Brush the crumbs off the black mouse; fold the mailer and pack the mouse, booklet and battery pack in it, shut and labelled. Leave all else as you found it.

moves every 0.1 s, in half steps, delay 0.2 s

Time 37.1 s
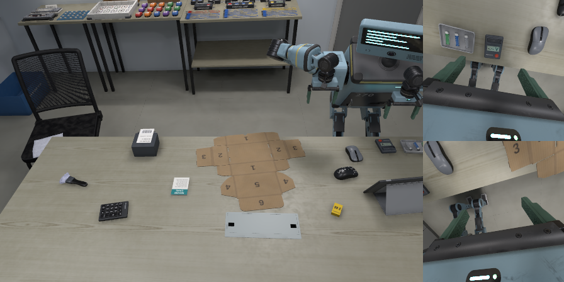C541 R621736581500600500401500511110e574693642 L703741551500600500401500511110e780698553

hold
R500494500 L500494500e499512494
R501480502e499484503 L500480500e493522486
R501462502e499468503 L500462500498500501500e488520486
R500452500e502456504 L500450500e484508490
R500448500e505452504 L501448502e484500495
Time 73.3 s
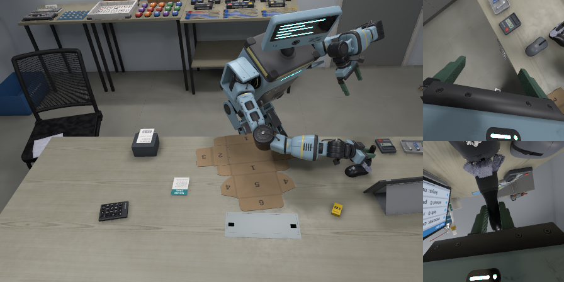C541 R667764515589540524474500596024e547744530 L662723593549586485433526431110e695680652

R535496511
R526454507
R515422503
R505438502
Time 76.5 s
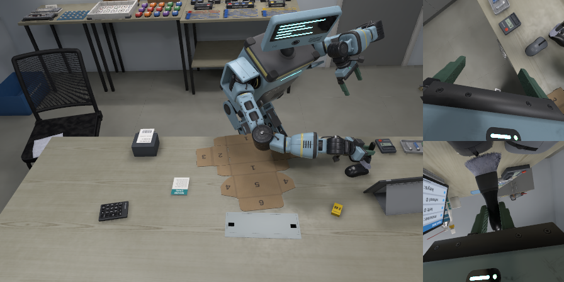C541 R666762517589540524474500596024e545744529 L662723593549586485433526431110e695680652

R509504469
R509504469
R510504468
R509506470
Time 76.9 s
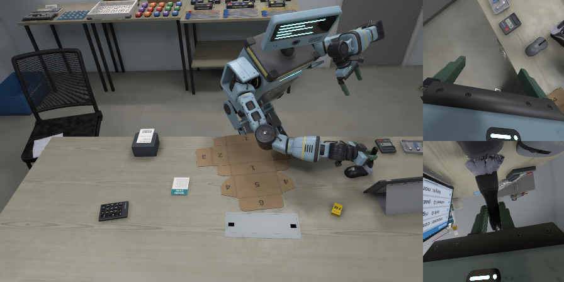C541 R667764512588540524473500596024e549744531 L662723593549586485433526431110e695680652

R509506470
R509506470
R507498474
R498464488
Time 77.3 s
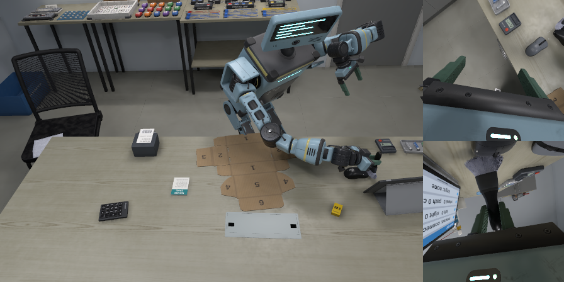C541 R669765505589540524474500596024e555743533 L662723593549586485433526431110e695680652

R489432505
R474444532
R463474555e424502470
R457500569
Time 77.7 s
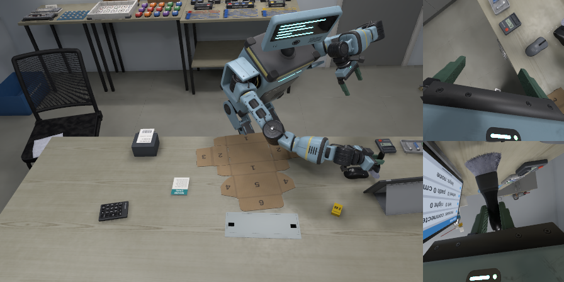C541 R669758502589540524474500597024e556739532 L663723593549586485433526431110e695680652

R459508573
R472510555
R489504526
hold
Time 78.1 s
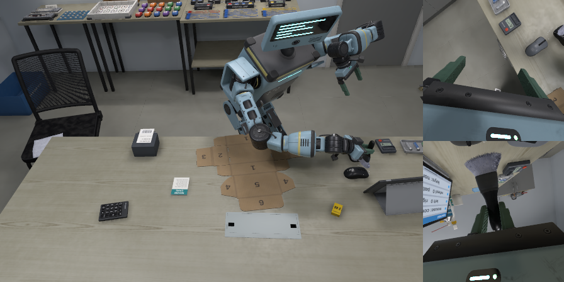C541 R661755516589540524474500597024e540740527 L662723593549586485433526431110e695680652

hold
R501518497
R502534495
R505528484
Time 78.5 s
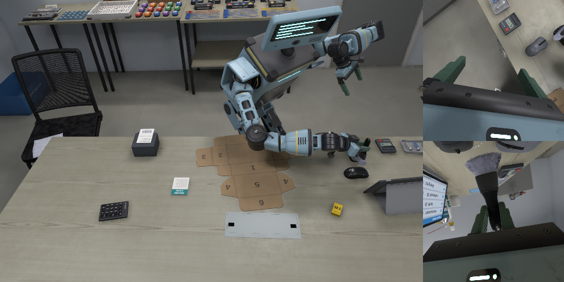C541 R660756519589540524474500596024e537740526 L663723593549586485433526431110e695680652

R507510474
R509500469
R511500465
R511500465
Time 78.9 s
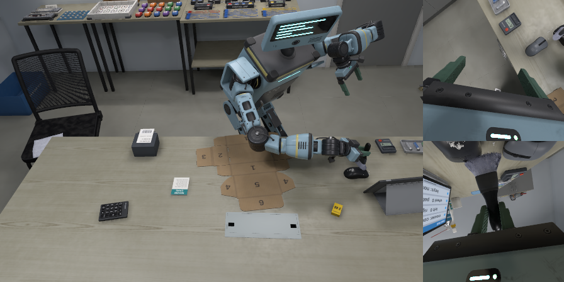C541 R661761516588540524474500596024e539743528 L663723593549586485433526431110e695680652

R510502463
R511506465
R511508465
R511508465
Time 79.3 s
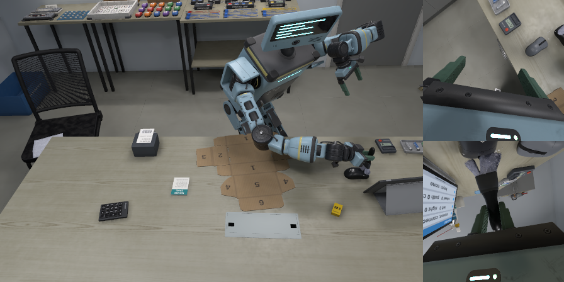C541 R663761508588540524473500596024e545743529 L662723593549586485433526431110e695680652

R510500468
R503472480
R496446497499500503500
R491458527494500519500
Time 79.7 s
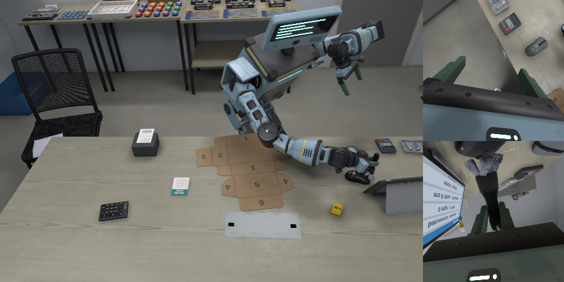C541 R665762501589540524474500596024e552741531 L663723593549586485433526431110e695680652

R491488552489500535500
R491506565486500543500
R488510560488500542500
R484528535492500529500
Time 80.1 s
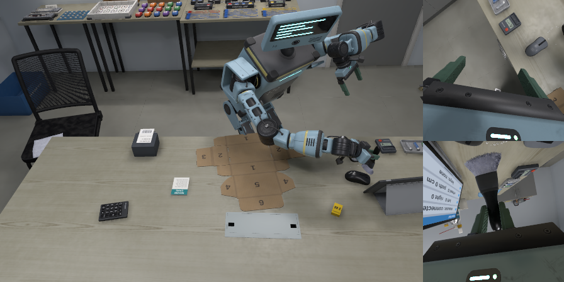C541 R664755506583552522474500596024e550733528 L662723593549586485433526431110e695680652

R481544507
R479536495
R478516493
R474506493
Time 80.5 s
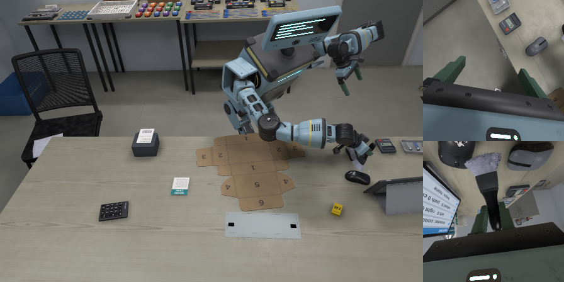C541 R661760514570569519474500597024e549728527 L663723594549586485433526431110e695680652

R470512491
R468520490
R468524490
R465520489
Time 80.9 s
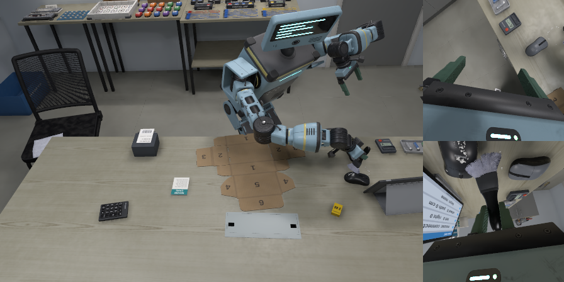C541 R655763512570569519474500597024e544730525 L663723594549586485433526431110e695680652

R463506490
R473462491e473476491
R485420497e484454490
R485416510497500504500
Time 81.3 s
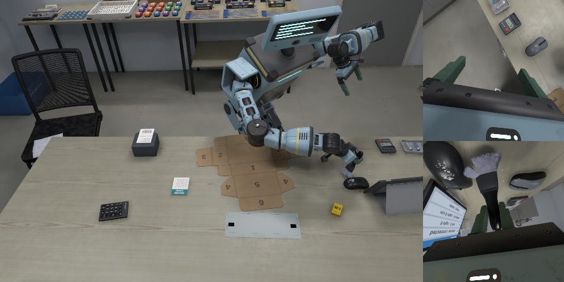C541 R648767510570569519474500597024e536732524 L663723593549586485433526431110e695680652

R475440526497500508500
R459470543498502514500
R446496557498502519500
R441506564497502520500
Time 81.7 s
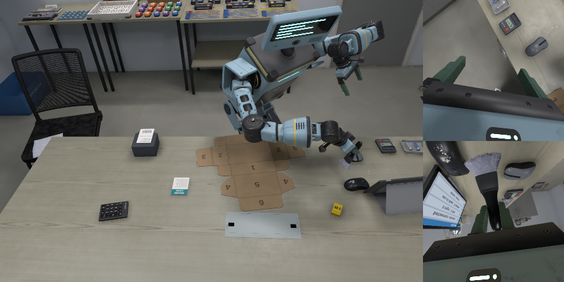C541 R643752512569570518474500597024e532723522 L663723593549586485433526431110e695680652

R446508561496502518500
R467506537497502513500
R489502513
hold
